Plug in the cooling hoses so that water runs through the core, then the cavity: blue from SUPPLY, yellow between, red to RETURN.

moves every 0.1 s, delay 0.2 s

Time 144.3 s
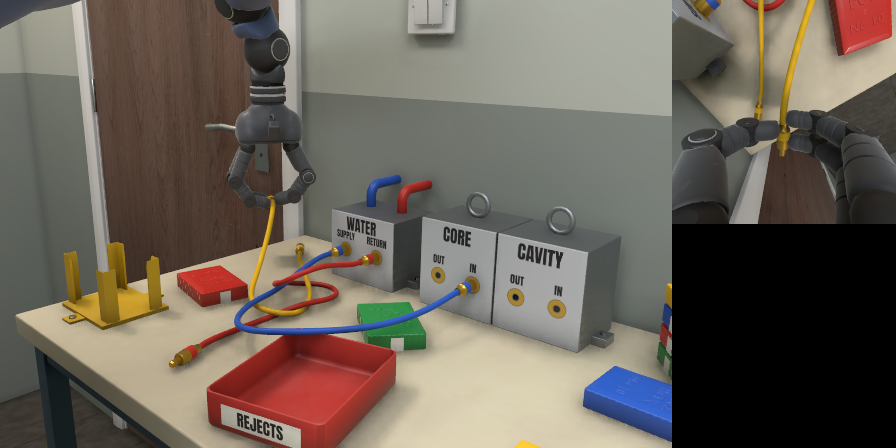C516 R471568527500600501401500486006t500484657i515511659m485515659e503441426

R515463464499511500500e522477470
R516473455499511500500e529484466
R516481450499511500500e533490463
R515487447499511500500e533493462
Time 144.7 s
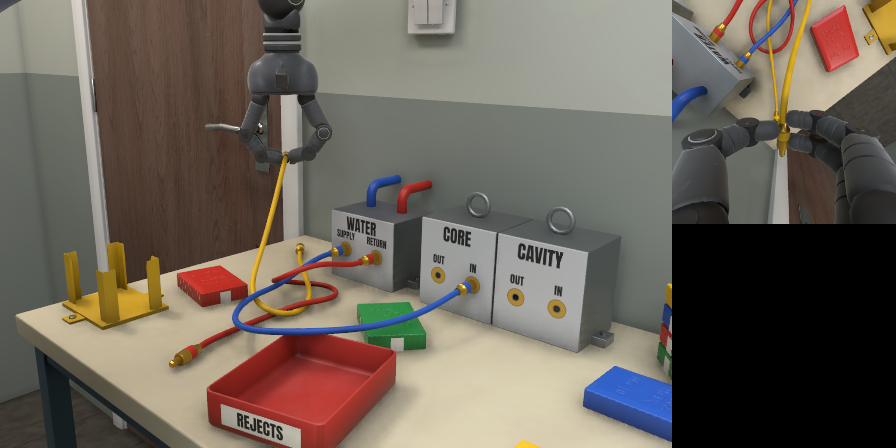C516 R478547517500600501400500502006t500484657i515511659m485515659e512429413

R515489447499511500500e532495460
R514490447499511500500e530497460
R515490447498511501500e527494457
R517492447498511501500e519484455
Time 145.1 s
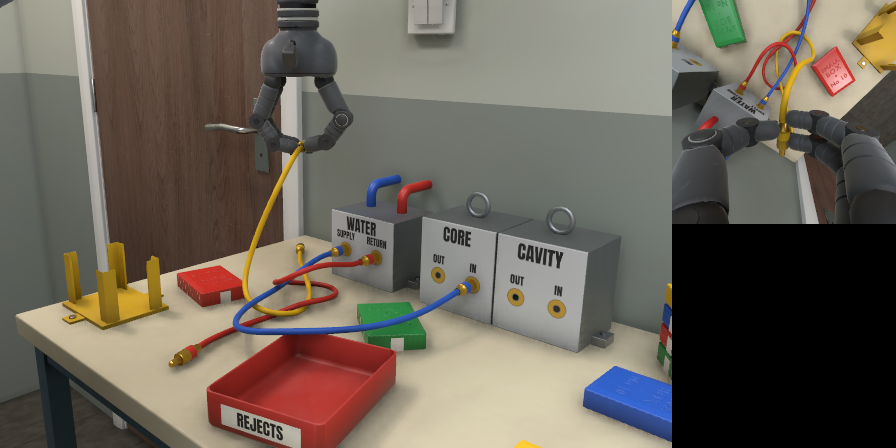C516 R487539492501600501402500521006t500484657i515511659m485515659e528424394

R520497448499511500500e519487455
R525502452499511500500e524500457
R532509457499510500500e526511459
R537516463499509500500t500522486i500480489m500481490e525516462
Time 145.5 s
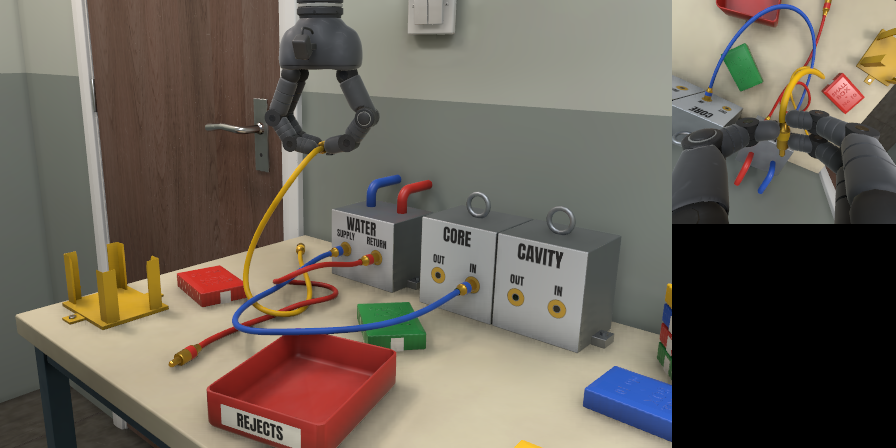C516 R495536468500600501407500537006t500484657i515511659m485515659e538418373

R539520467499508500500t500519488i500483491m500483492e524518466
R539522470499507500500t500517490i500485492m500485493e522520468
R540523471499507500500t500518489i500484491e521521468
R540523471500508499500t500519488i500483490m500483491e519521468
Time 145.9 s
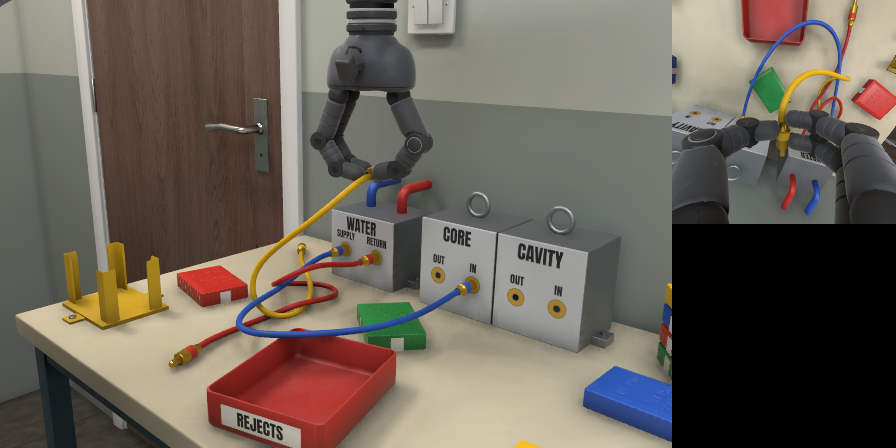C516 R511543451500600501413499550006t500484658i515511660m485515659e549424355

R539523472500508499500t500520487m500482490e519525468
R538524473500507499500t500522485i500480488m500480489e519530470
R537525477500506499500t500525483i500479486m500479487
R533525481500505499500
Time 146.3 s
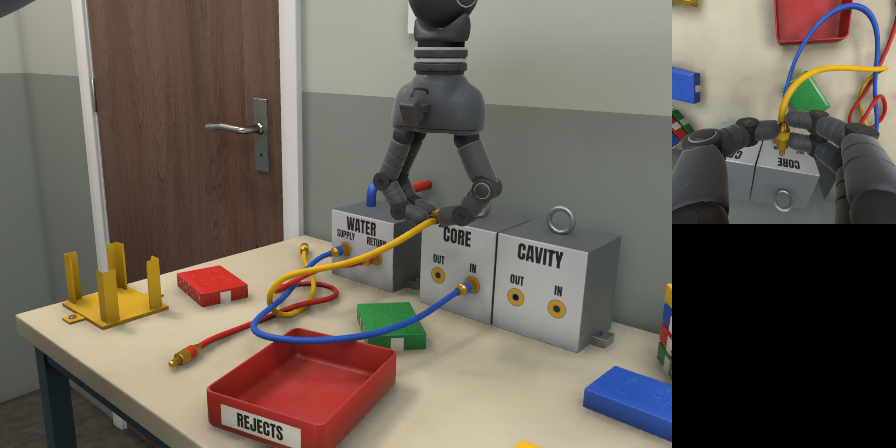C516 R527552440500600500419499559007t500484658i515511660m485515660e558434339

R530526485500504499500i500479487
R527526489500503499500m500479488e507518490
R523526492500502499500e506515494
R520523495
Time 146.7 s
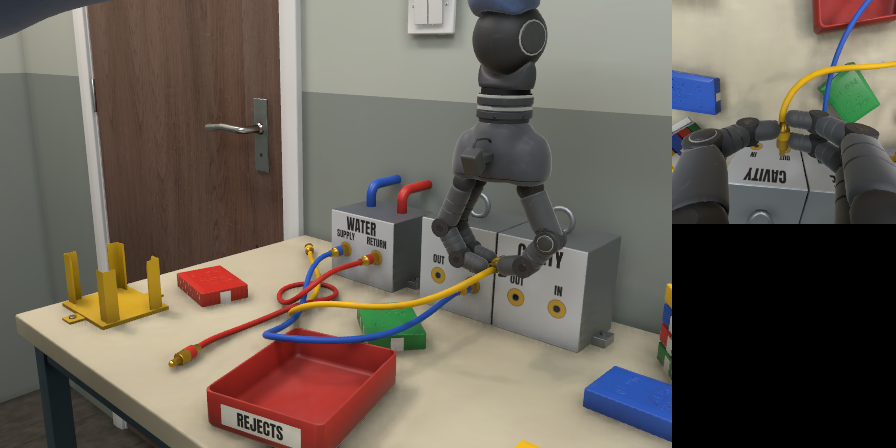C516 R545566429500600500425499566006t500484658i515511660m485515660e564445329

R515518497501501499500
R510513498t500523485i500480488m500480489
R505506499t500520487i500482489m500482490
R501502499500500499500t500518489i500484491m500484492
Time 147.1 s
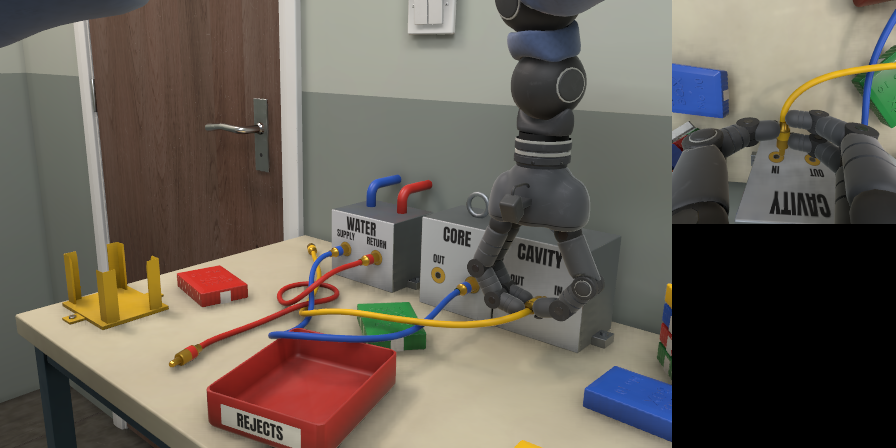C516 R554576427500600500427500568006t500484658i515511660m485515660e567451327

hold
hold
hold
hold
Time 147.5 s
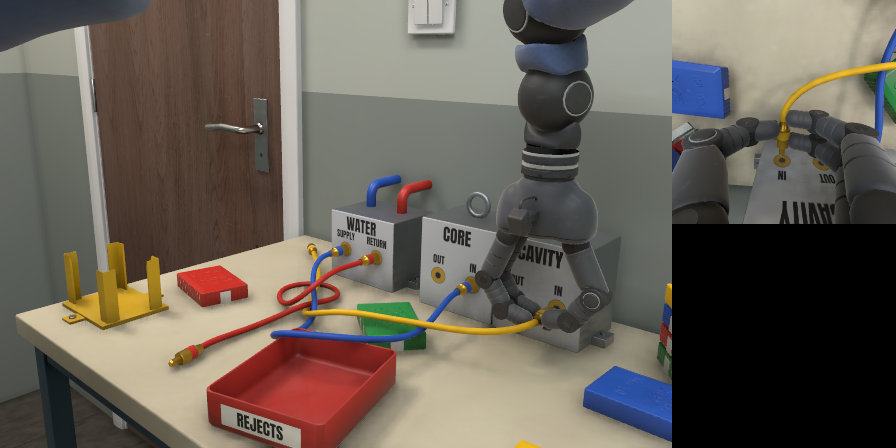C516 R556580426501600501427500568006t500484658i515511660m485515660e567452327

hold
R499497500
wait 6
R500501503500501500500
R502502506500502500500
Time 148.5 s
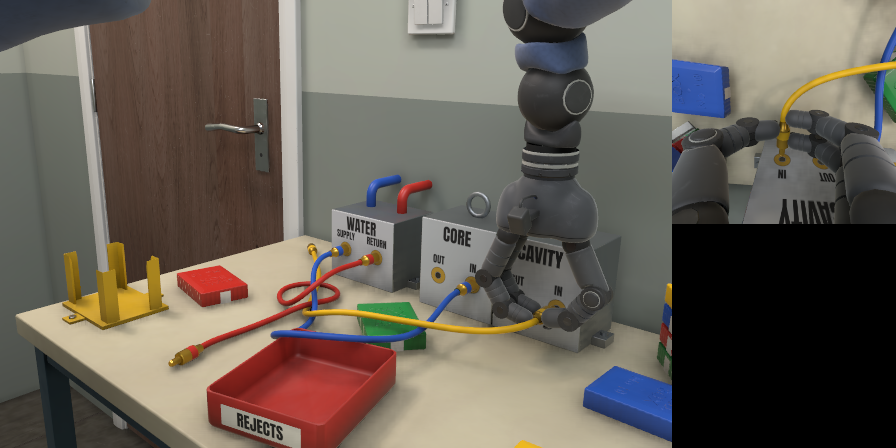C516 R556579427501600501427500568006t500484658i515511660m485515660e567452327

R503501507
R504499507
R504498506
R505498506
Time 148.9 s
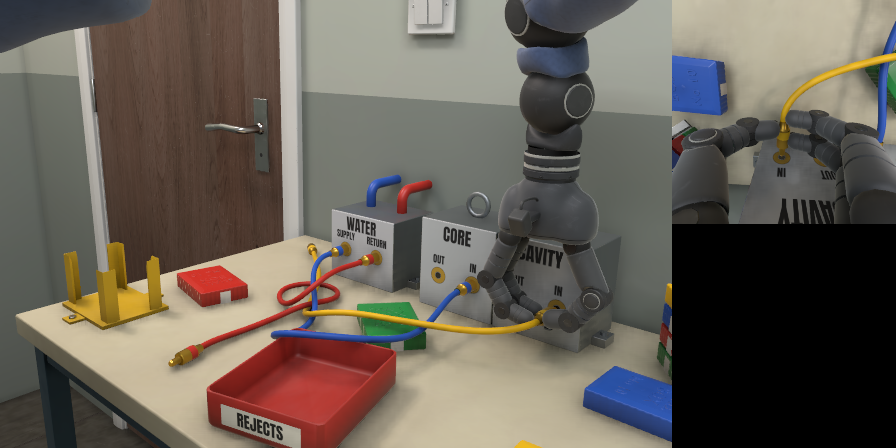C516 R558581429501600501428500570006t500484658i515511660m485515660e567452329

R506497508t500520488i500483490m500483491
R507497509t500522485i500481488m500481489e501506506
R507497509t500524483i500479486m500479487e502510504
R507497510t500525482i500478486m500478487e502511504
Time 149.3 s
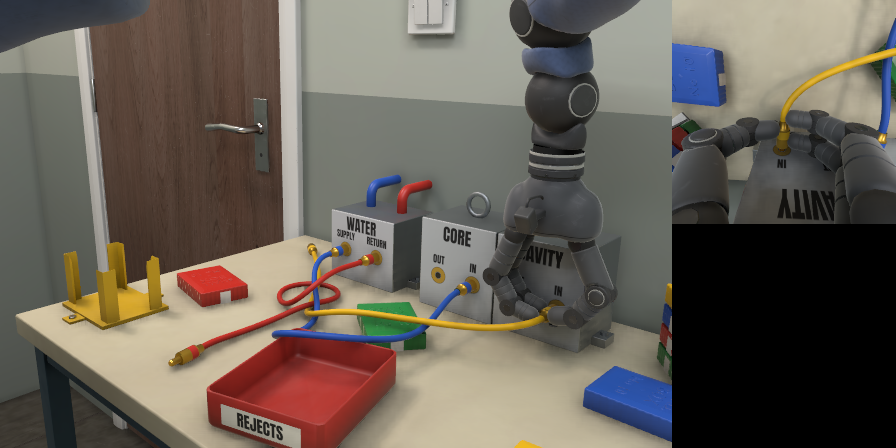C516 R560580431501600500428500570007t500484658i515511660m485515660e567453331

R506498508
hold
hold
R501498503
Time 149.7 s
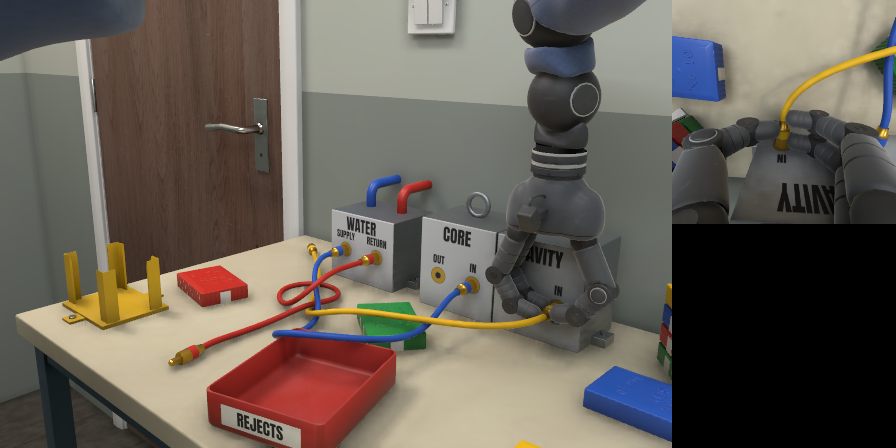C516 R561580432501600501428500569006t500484658i515511660m485514660e568456331

R498498499
R498498499
hold
hold
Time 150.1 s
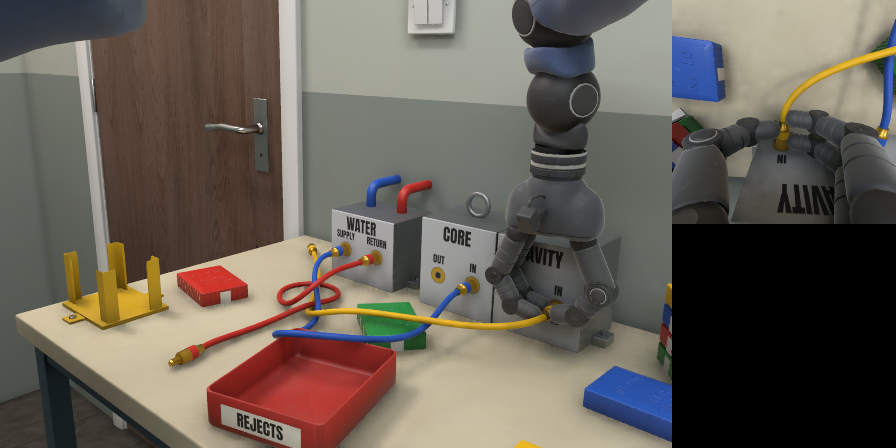C516 R561580432501600501428500569006t500484658i515511660m485514660e568456331

Rt500522485i500481488m500481489
R498497500t500511492i500492493m500492494
R497493499t500497499i500506498m500504499
R496486498t500492501i500511500m500508500
R495475496t500492501i500511500m500509501
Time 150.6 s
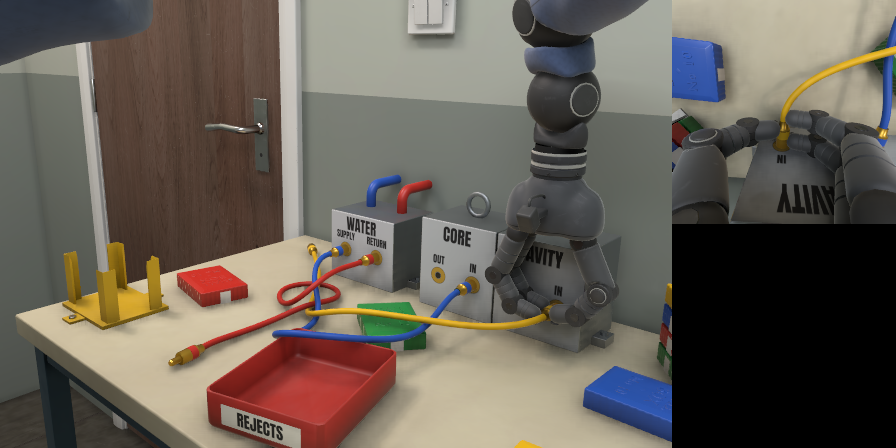C516 R561580432501600501428500569006t500484658i515511660m485514660e568456331

R494465495i500507501m500506501
R493459494t500498500m500502500e496483491
R491457495e494479493
R482460503499498500500t500501500
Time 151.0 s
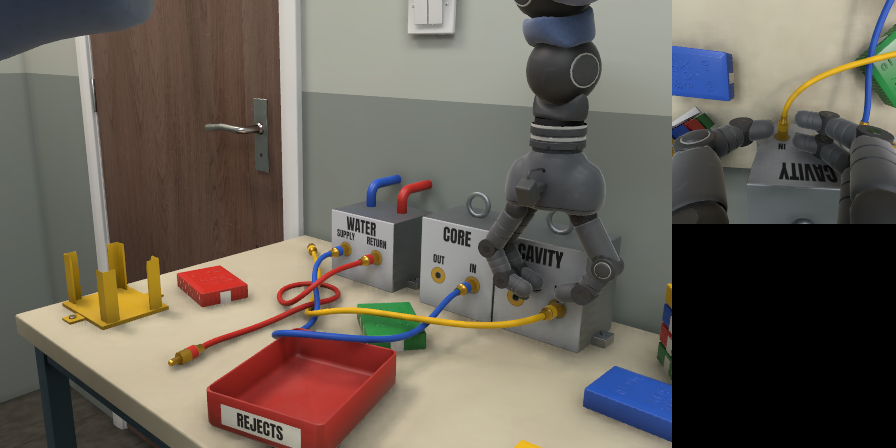C516 R559571431501600501428500569024t500476659i515522660m485522660e567452327

R471467513499496500500t500501500
R462481524499494500500
R457492532499492500500e491489539
R455498535500491501500e490492542
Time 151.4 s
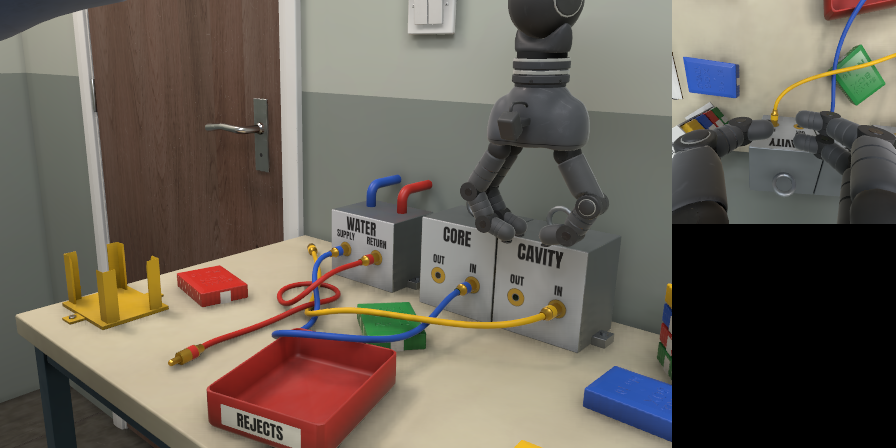C516 R552554432501600501426500567024t500476658i515523660m485522660e564443328

R454498535500491501500e489494542
R455499535500491500500e487495544
R456499536500490500500i500499500e485496545
R457500537500490501500e484498545
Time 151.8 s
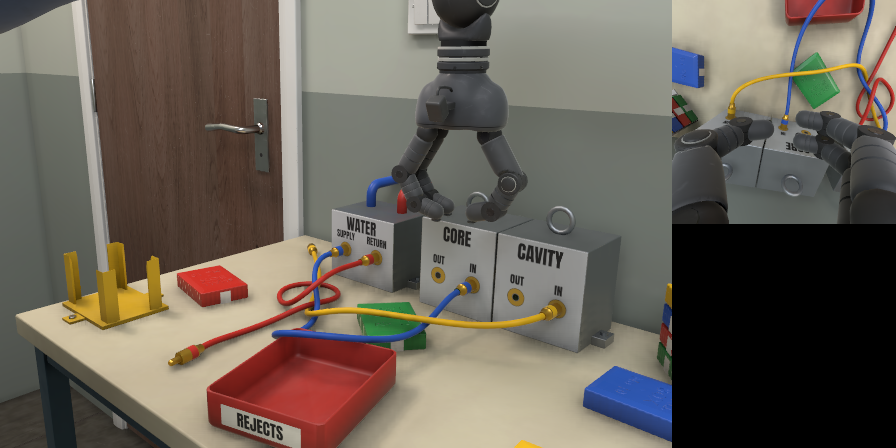C516 R535552445501600500419500559024t500477658i515523660m485522660e559438346

R458500538500490501500e483499544
R459500539501489500500e481500544
R459501539501489500500e478500544
R459501538500489501500e476501544
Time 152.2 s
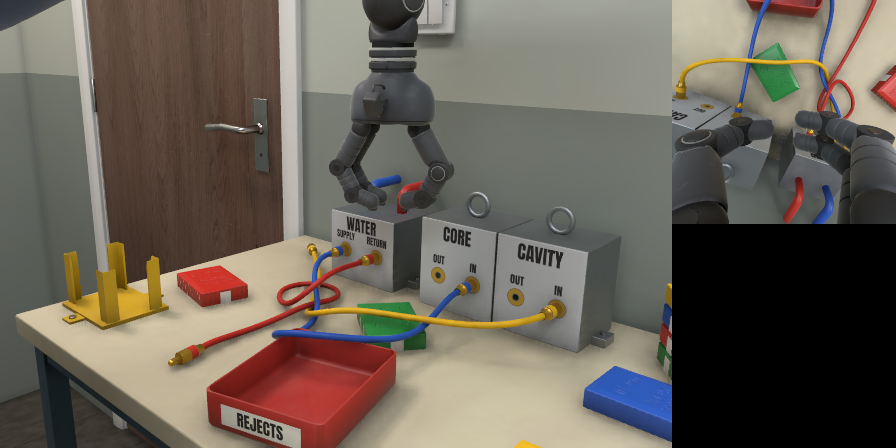C516 R516553462501600500411501546023t500477658i515522660m485522660e551436367

R459500539500489501500e475502543
R459500539501489500500e473503542
R459501538501490500500e471503541
R460502539501490500500e469504540
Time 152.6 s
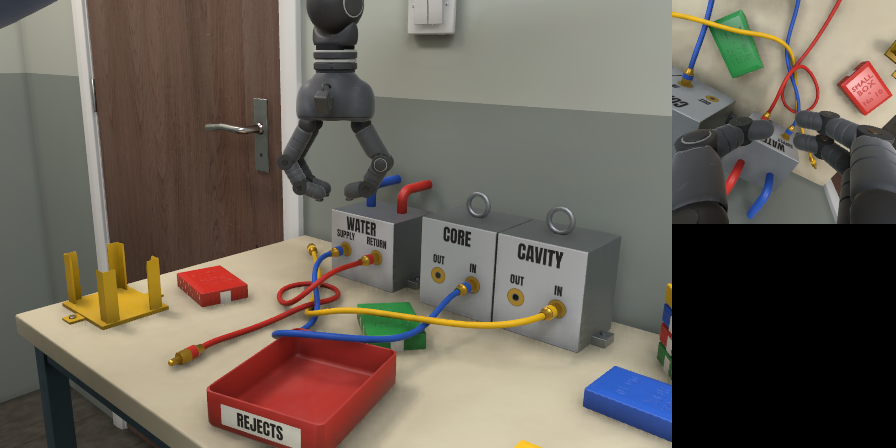C516 R499553479500600499404500530023t500477658i515522660m485522660e539435388

R463505541501489500500e467507540
R471512543501490500500e467512540
R483520545501492500500
R501528542501494500500
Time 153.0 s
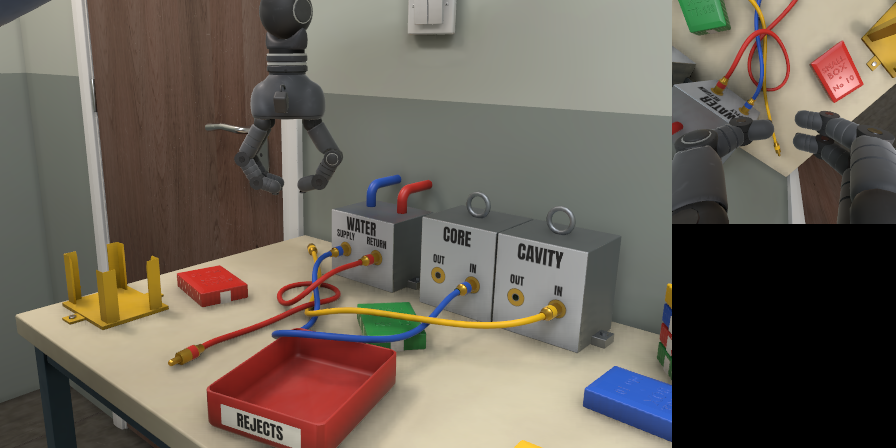C516 R479555500500600500401500511023t500477658i515522660m485522660e524436407

R515533537501497500500
R522532530
R523529524
R519523519e492519513
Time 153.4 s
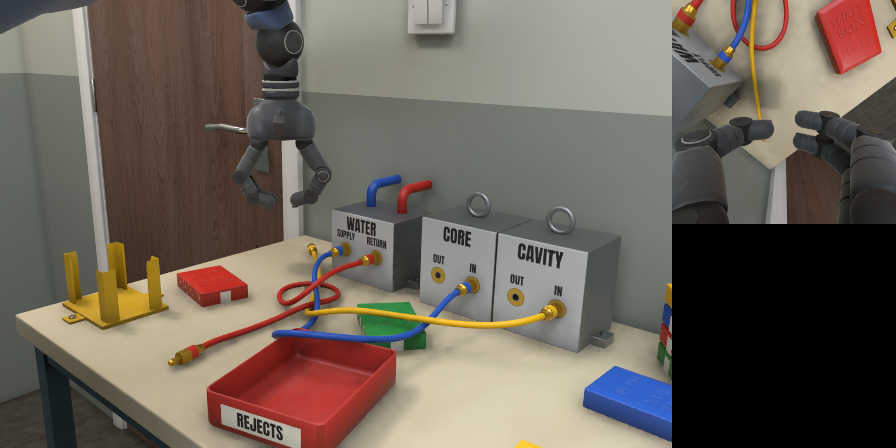C516 R478567519500600499400500502023t500477658i515522660m485522660e513445421

R515518514e493516511
R510511509501500499500
R506507505
R503502502
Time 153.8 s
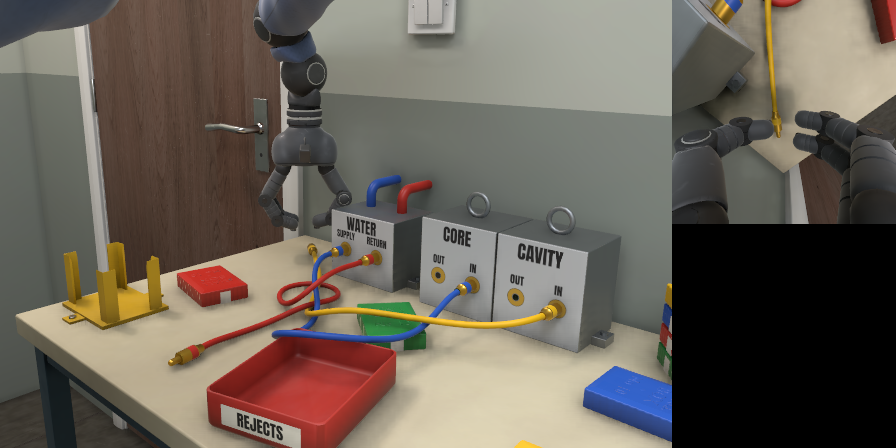C516 R486577527499600499400500502023t500477658i515522660m485522660e509454427

hold
hold
hold
hold
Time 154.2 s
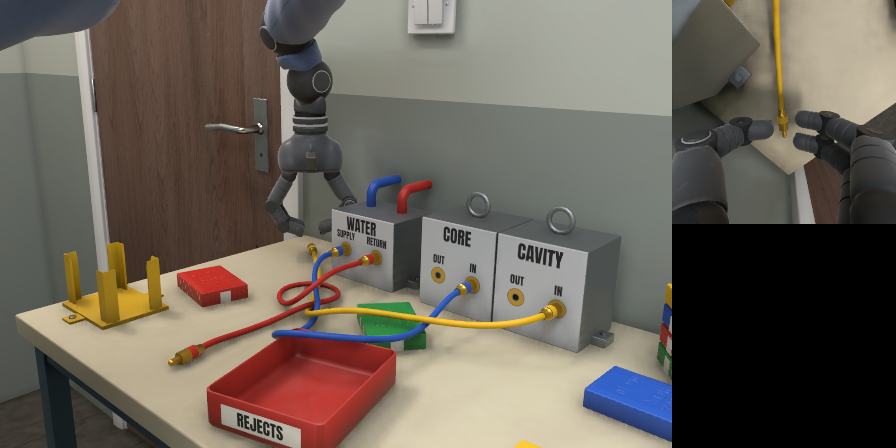C516 R489580529500600500400500502023t500477658i515522660m485522660e509456428

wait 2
R500503500t500498500i500502500m500502500
R500508500
R500514500i500502500
R500518500
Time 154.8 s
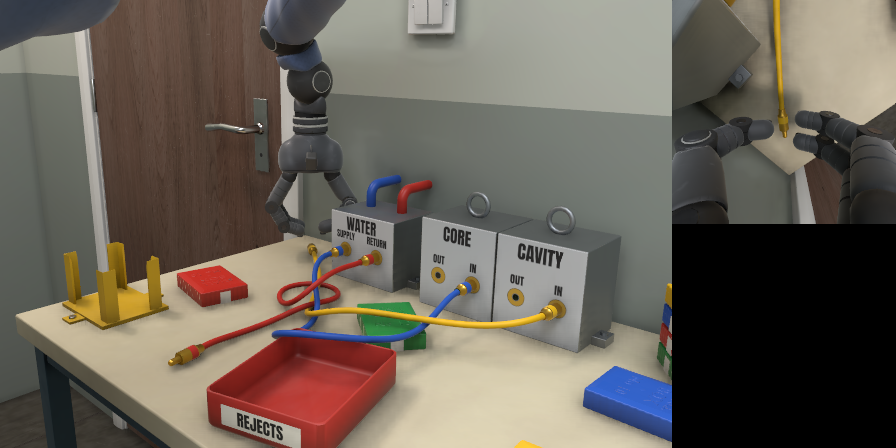C516 R489581530500600500400500502024t500476658i515522660m485523660e509456428

R499517500
R499513499
R499509499
R499506499
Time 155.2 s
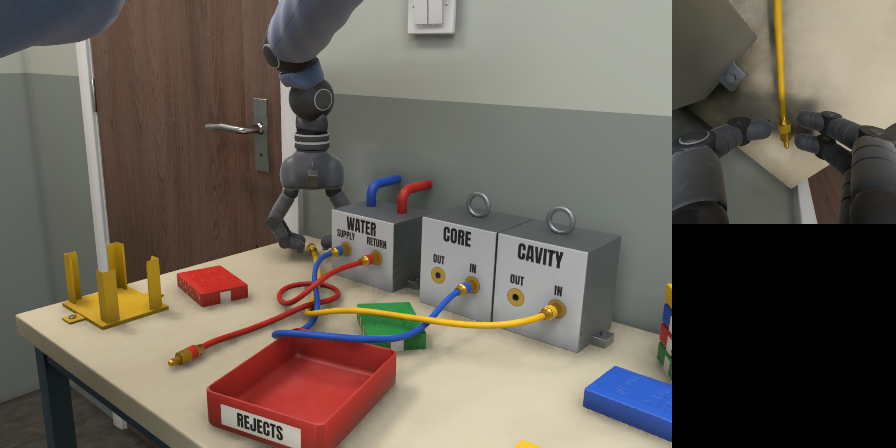C516 R489589530500600500400500502027t500475659i515524660m485524660e509461429

hold
R499502500
Ri500501501m500500501
hold
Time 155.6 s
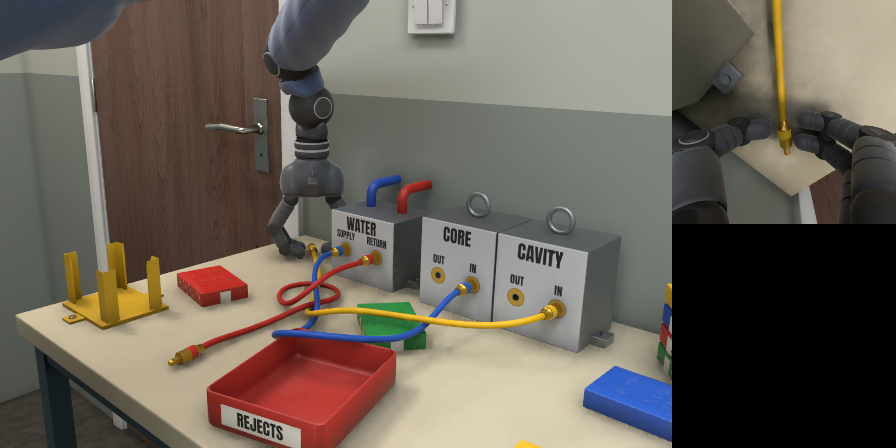C516 R489591530500600500400500502027t500475658i515524659m485524659e509463430

Rt500504501i500497501m500497501
Rt500505501i500496501m500496501
Ri500496501m500496501
Rt500503500i500496500m500495500
Rt500502500i500496500m500495500
Rt500503500i500496500
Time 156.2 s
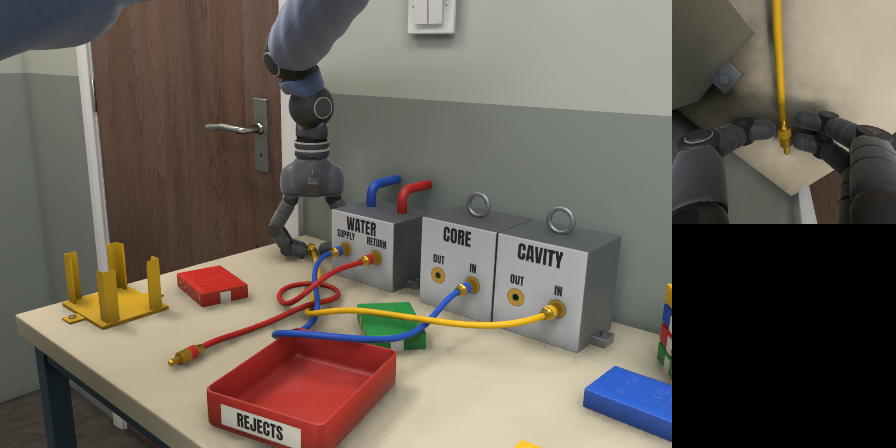C516 R489591530500600500400500502020t500479658i515521660m485521660e509463430

Rt500498501i500496501m500501501
Ri500496501
Ri500496501
R499502499i500496501
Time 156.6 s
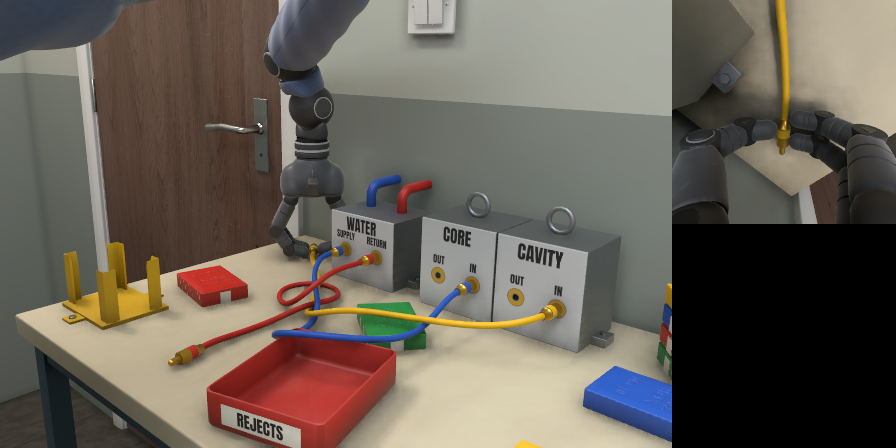C516 R489591530500600500400500502013t500481658i515516659m485517659e509463430

Ri500496501
Rt500504499i500498499m500498499
Rt500514493i500492495m500489495
Rt500523486i500484490m500482490
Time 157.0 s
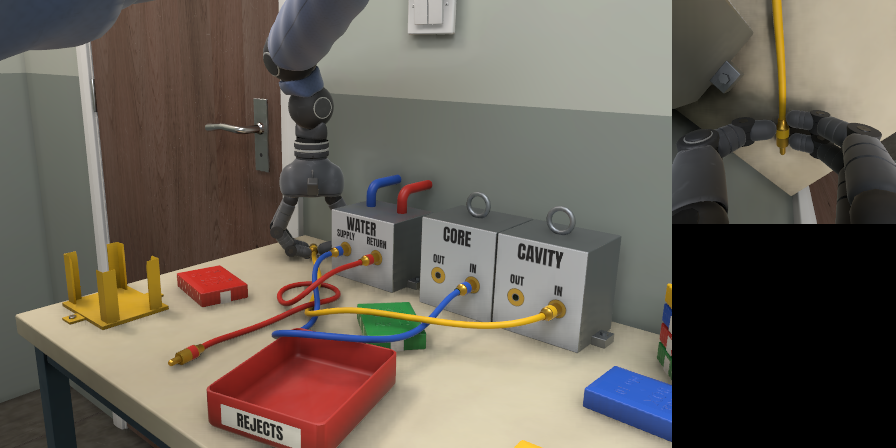C516 R489591530500600500400500502013t500479658i515511659m485517659e509463430

Rt500524485i500481489m500480489
hold
hold
R499498499
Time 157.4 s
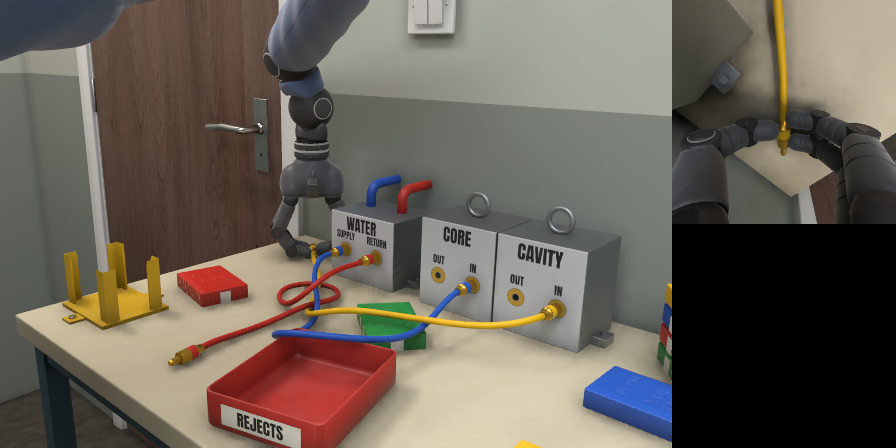C516 R489591530500600500400500502007t500484656i515511658m485516658e509463430

R499494499
R499485499
R497474498
R490464494500499500500t500523485i500479488m500479489e497479496
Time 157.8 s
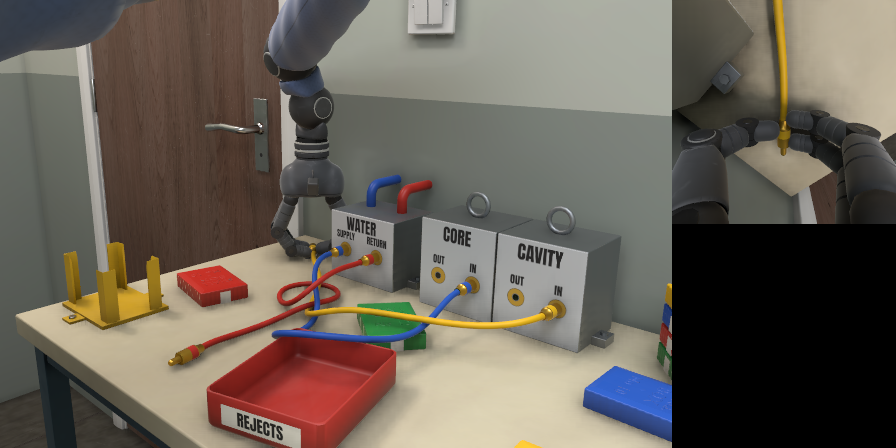C516 R489591530500600500400500502007t500484657i515511659m485516659e509463430

R482458489e497472493
R478454483500499500500
R479454477
R487459468499503500500
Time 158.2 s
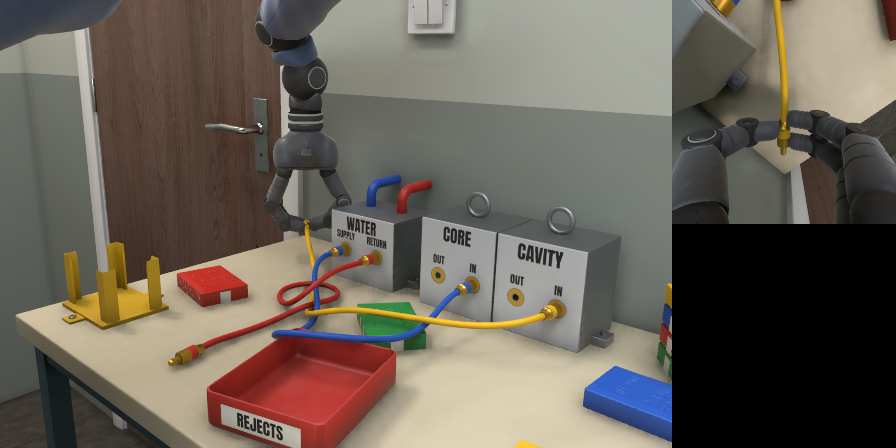C516 R486576527500600501400500501007t500484657i515511659m485515659e510452426

R495466459499508500500
R504474452499511501500e528483467
R510479449499513501500
R513483447499514501500
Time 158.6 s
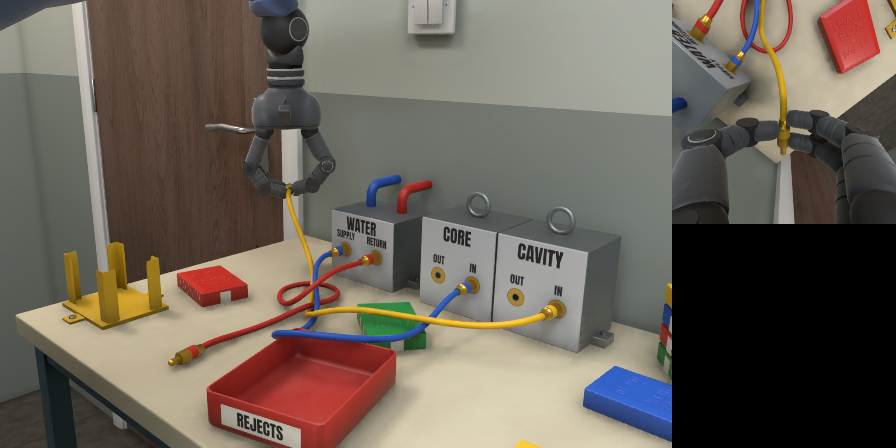C516 R480560516501600501400501504007t500484657i515511660m485515660e517440415

R515487447498515500500
R519492449498516500500e529495461
R523497451499516500500e523486458
R529505454499516501500e523492459
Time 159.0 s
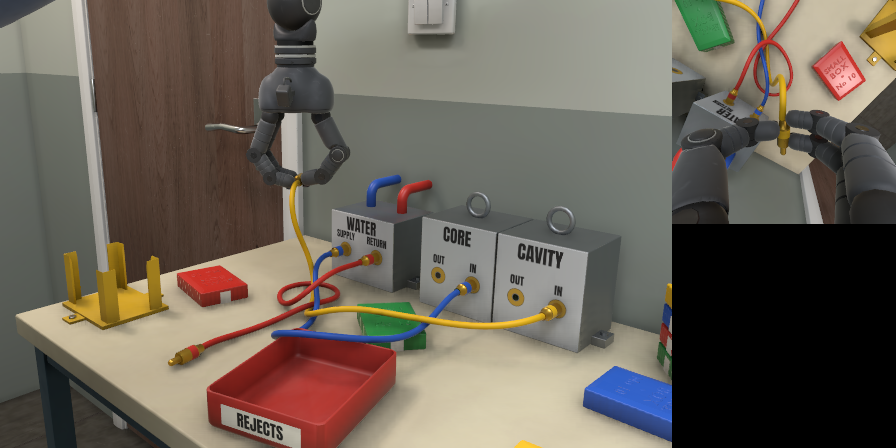C516 R485551491501600501404500527007t500484657i515511660m485515660e532435397

R534511458499516501500e527506461
R537518464498515500500e526515467
R537523470498513499500e521517475
R533526477497512496500
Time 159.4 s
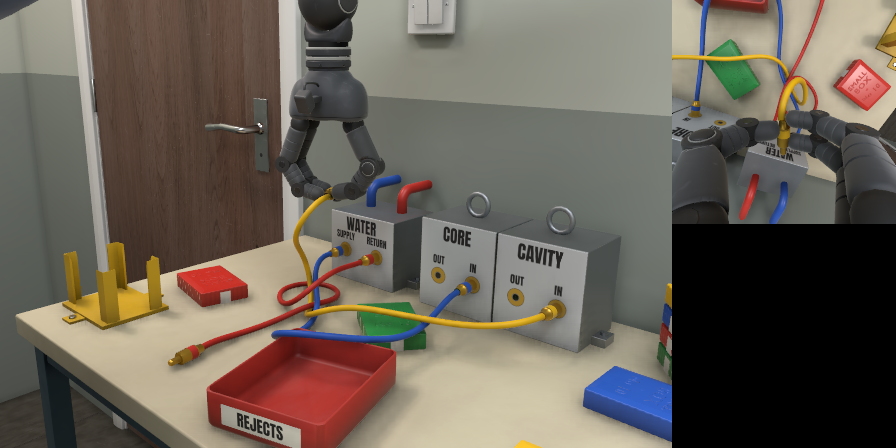C516 R496552472500600501412500547007t500484657i515511660m485515660e544432377

R530527482496511494500
R525528489495509492500
R522529494494507491500
R517526499493505491500e490510529
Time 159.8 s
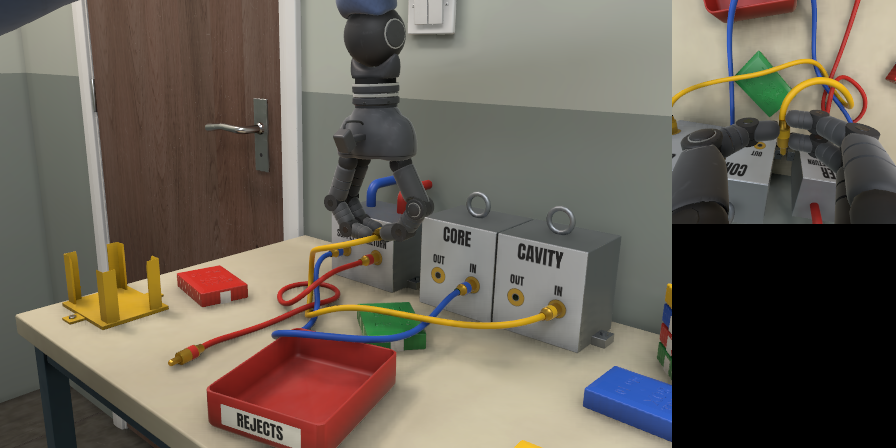C516 R514565459504600497424505565007t500484657i515511660m485515660e551439370

R513522501494504492500e488508529
R507515502496502494500e490507523
R503509501498501496500
R501502500
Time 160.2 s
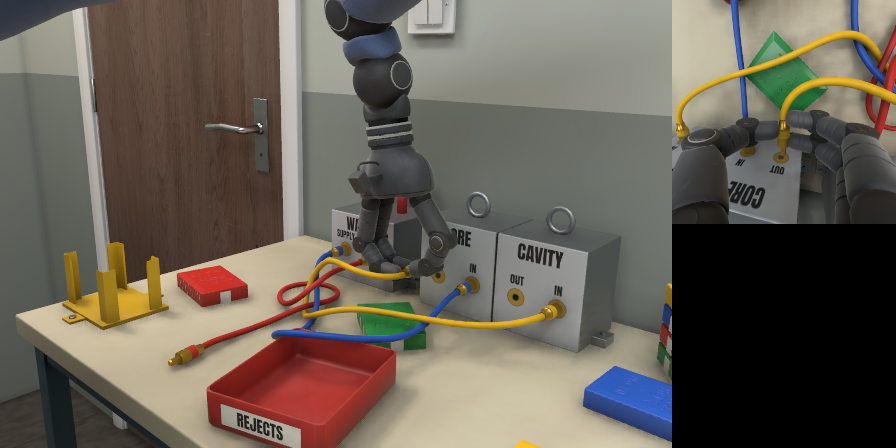C516 R523577457515598486432520571007t500484657i515511660m485515660e547443381

hold
hold
hold
hold
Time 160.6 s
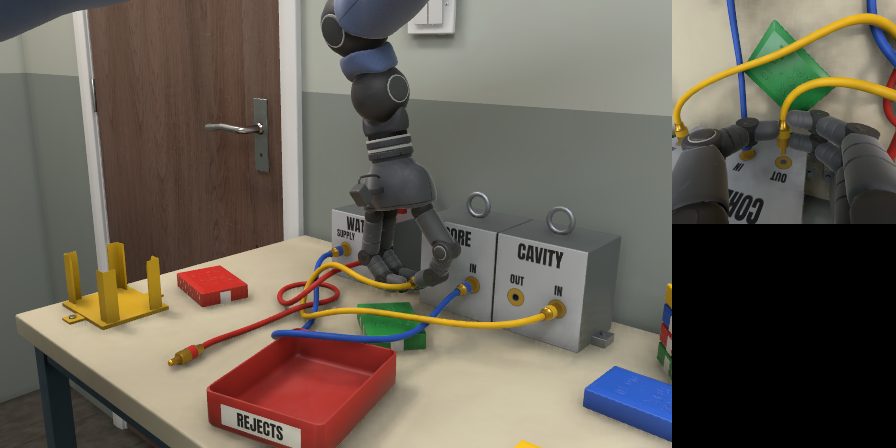C516 R525580457518597484434524571007t500484657i515511660m485515660e546444384

hold
hold
R502500502499498500500
R506501505498497501500
R507501507498497501500
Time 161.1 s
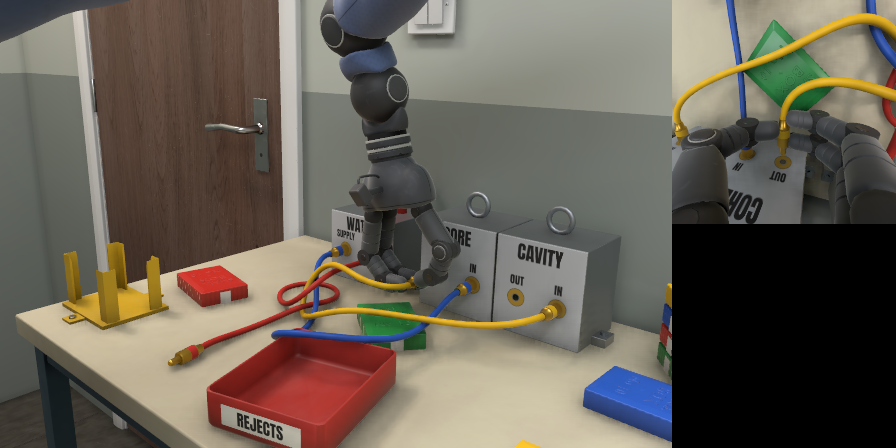C516 R525580458518597484433524571007t500484657i515511660m485515660e546444384

R507500507
R505499507500499500500
R504498507
R504498508500499500500
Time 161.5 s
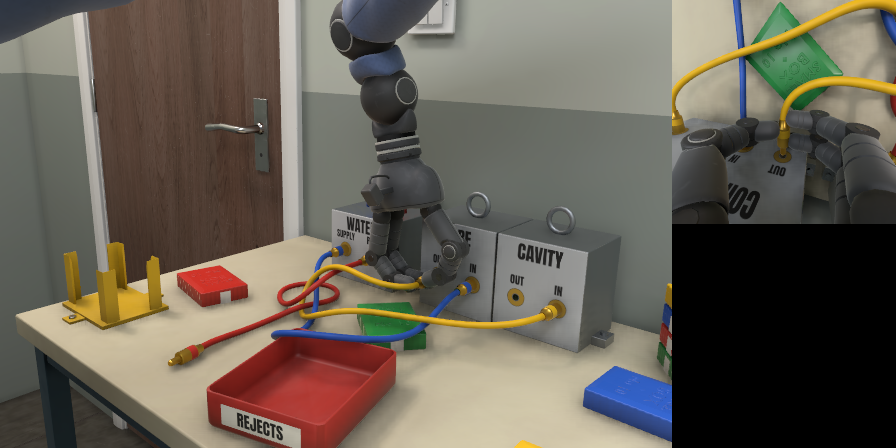C516 R528581460517597483431525568007t500484657i515511660m485515660e545445386

R506498510
R506498510
R507497510
R505498508
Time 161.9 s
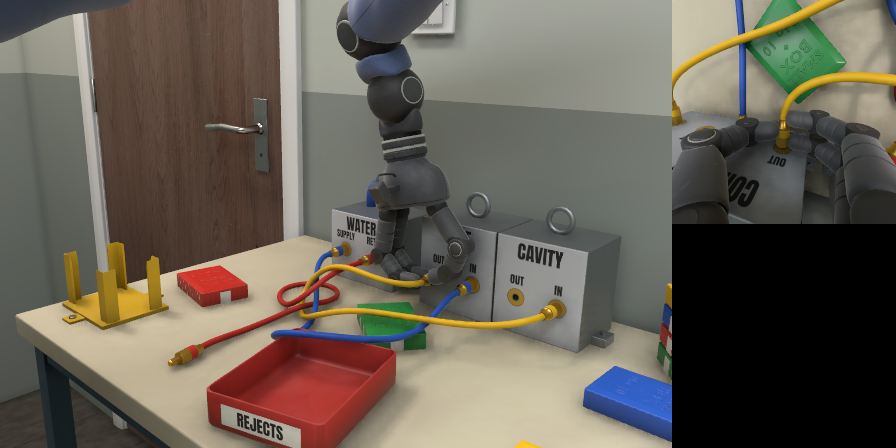C516 R530581462517597482430524567007t500484657i515511660m485515660e544446388

hold
hold
R501498503
R498498499e500498499
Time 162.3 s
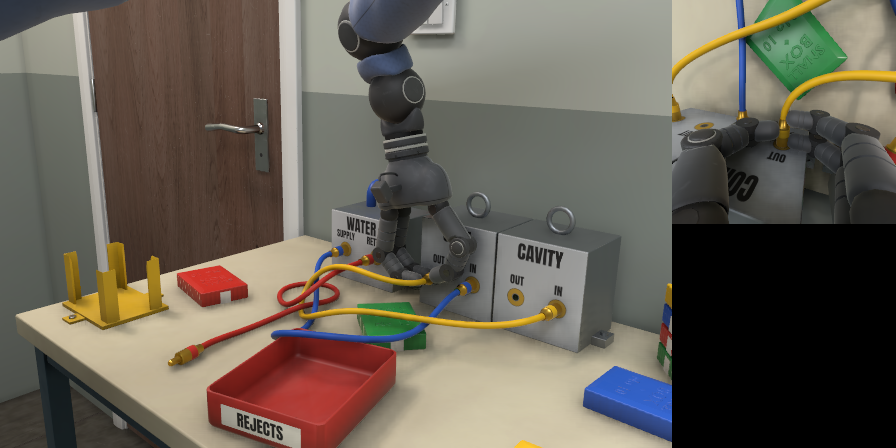C516 R531580463517597483429524566007t500484657i515511660m485514660e544446388

R498498499
R498498500500500500500
hold
R498498500
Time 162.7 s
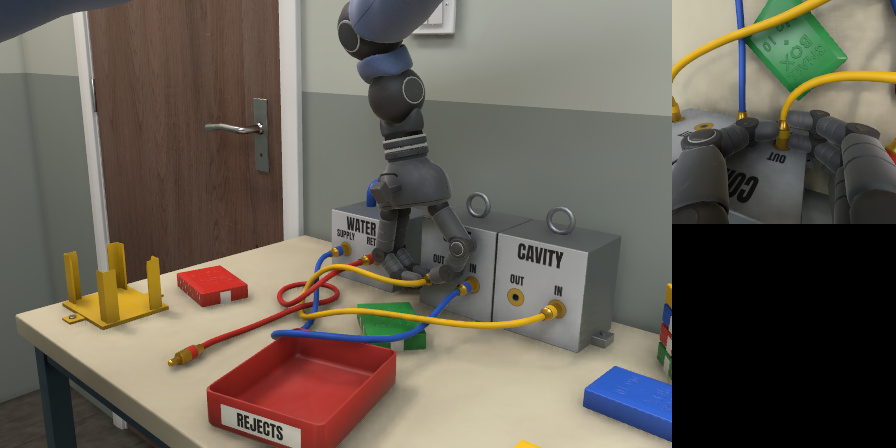C516 R531581463518597483429524566007t500484657i515511660m485514660e544445388

Rm500480488
Rt500517490i500485491m500486492
R498497500t500504497i500499497m500498497
R497493498t500495501i500509500m500506500
R495488496t500493501i500510500m500507500
R492480493t500493502i500509501m500507501
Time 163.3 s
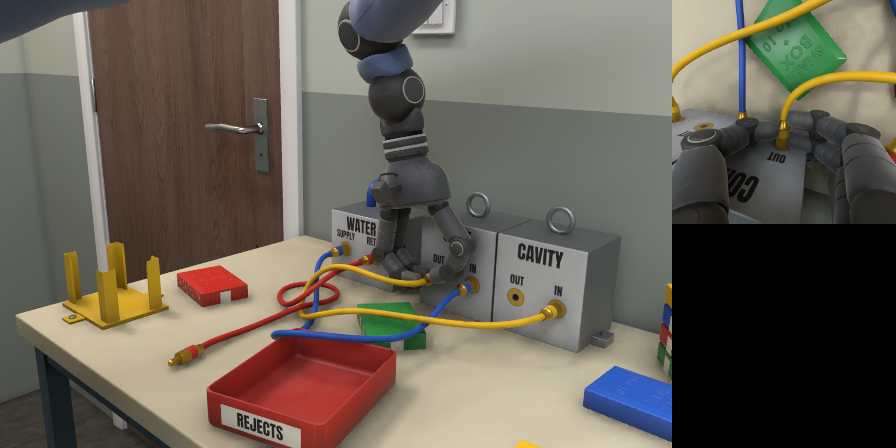C516 R531580463517597483429524566008t500483657i515512660m485515660e544445387

R488473491499498500500t500496501i500504500m500503500
R481471488499490501500t500499500e493476492
R475475485498483501500i500499500e485464494
R471481484497478502500t500501500e485468496
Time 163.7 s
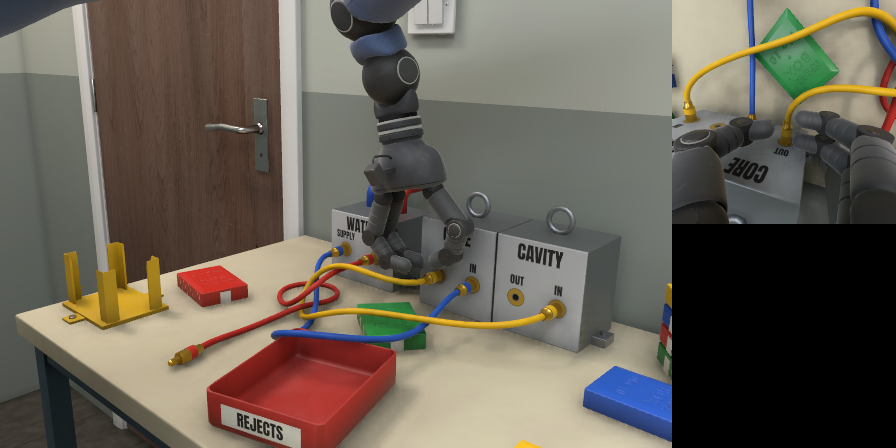C516 R527573461518597483428524565023t500476659i515522660m485522660e544440384

R470486485497475502500e491480496
R471490486497474503500e495487495
R471491487497474503500
R472491487497474502500
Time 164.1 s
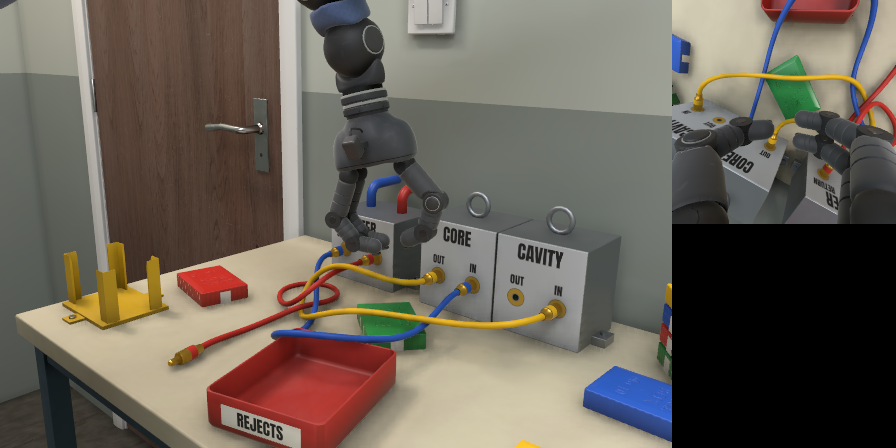C516 R516564454521597487411524538022t500477658i515521660m485522660e538426381

R473492487497474502500
R475494489497473503500e503500494
R477496491497474503500
R479498491497474503500
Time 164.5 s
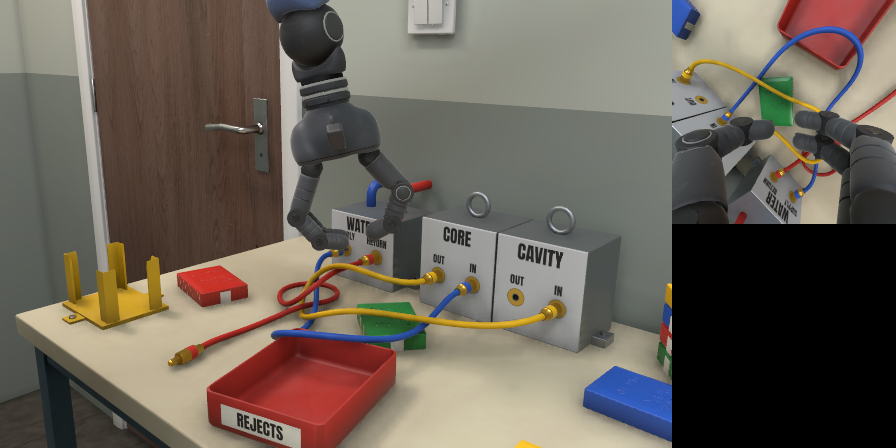C516 R505561449522597491402522503022t500477658i515521660m485522660e536421379

R480499492498474502500
R480500492498474502500
R480500492497474503500e501498497
R481500493497474503500e501498497
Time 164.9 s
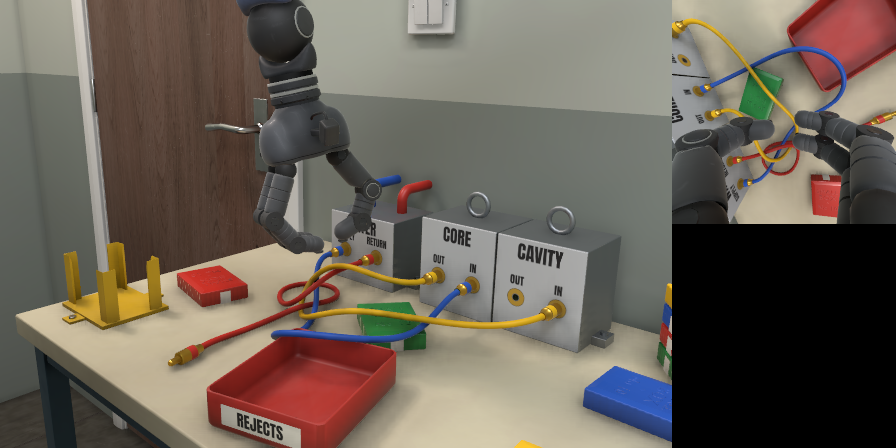C516 R494560444520598497411517458022t500477658i515521660m485522660e536420377

R482500493497473502500e502500497
R481501493498473502500e502501497
R481500492498474503500e502500496
R481500493497474503500
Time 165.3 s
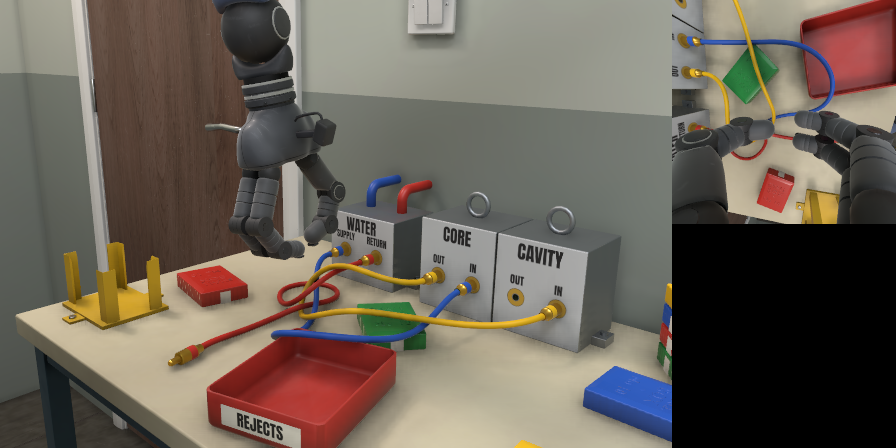C516 R486561441518598500435512425022t500477658i515521660m485522660e535418377

R481500493497474502500
R481500493498474502500
R481500493498473503500e503502496
R482500492497474503500e501501498
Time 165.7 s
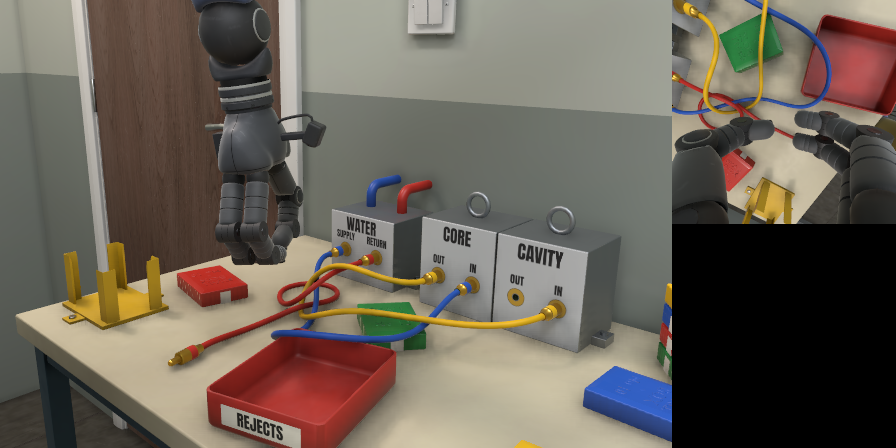C516 R478561438513599503471507405022t500477658i515521660m485522660e535418377

R481500492497474502500e501502500
R481502493498473502500e502504502
R481505493497474503500e502506504
R479511493497474503500e501509509
